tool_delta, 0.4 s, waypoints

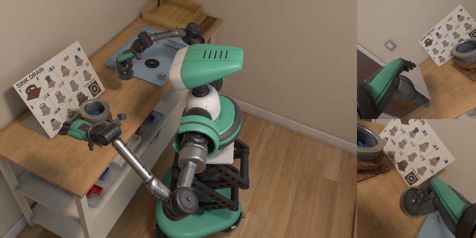R -176 1066 1327, 2 100 0, -100 2 5, 3, tips 15 33 124, 16 57 126, 7 45 63, -10 42 56, -22 42 51. L -281 965 791, -29 94 18, 81 34 -48, 96, tips 15 12 123, 21 -106 124, 4 -106 125, -13 -107 122, -28 -104 102. Base. Camera 1235, 7 72 69, 100 -10 0

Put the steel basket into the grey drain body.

R638553473500499475497t501511497i502489496m500499500r500500501l501500500 L500499500500500500500 B500500500
